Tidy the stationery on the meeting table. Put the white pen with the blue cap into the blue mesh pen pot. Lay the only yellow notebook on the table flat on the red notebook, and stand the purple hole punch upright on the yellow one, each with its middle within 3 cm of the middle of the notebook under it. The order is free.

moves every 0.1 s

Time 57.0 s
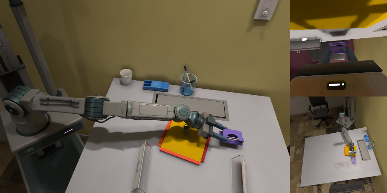C545 R595705394590538480521500598048e455667400

R462479503500505500500
R452480504500506500500
R445485505500506500500
R441492506500507500500
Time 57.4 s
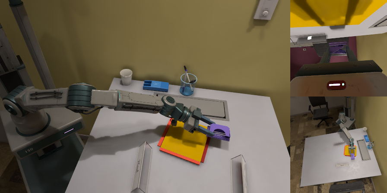C545 R577697395589537473529500596048e445644391

R440500506500507500500
R441504507500507500500
R446509506501507500500
R454513505501506501500
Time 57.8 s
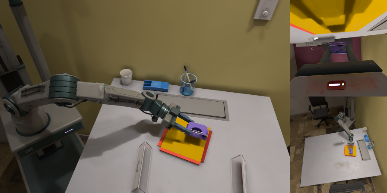C545 R554698397586537465537500593048e435631386

R472520503
R488523501500502500500
R498523500500501500500
R500516500
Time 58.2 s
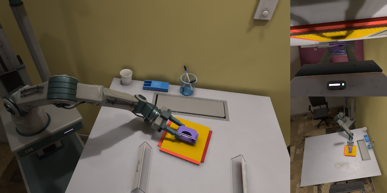C545 R547707398585538462541500591048e436632385

R499507500
hold
hold
hold
hold
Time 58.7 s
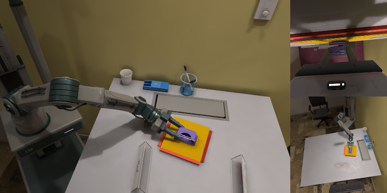C545 R547709398585538462541500591048e436633385

R500500500500500500532
hold
R500500500
hold
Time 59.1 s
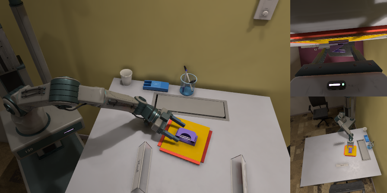C545 R547709398585538462541500591080e436633385

R497496501
R493491503
R488483505
R484478507
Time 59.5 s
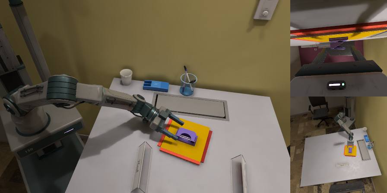C545 R544706399585538462541500591080e434630385

R483472508
R483467508
R484463507
R485461507
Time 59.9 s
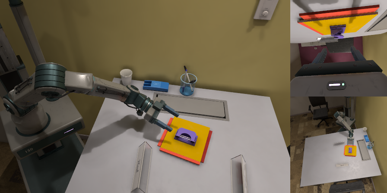C545 R537693402585538462540500591080e426619388

R487465506
R490473505
R494483502
hold
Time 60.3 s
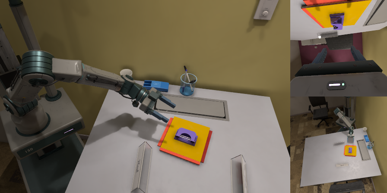C545 R533682404585538462541500591080e419611391

hold
R500500500
hold
hold
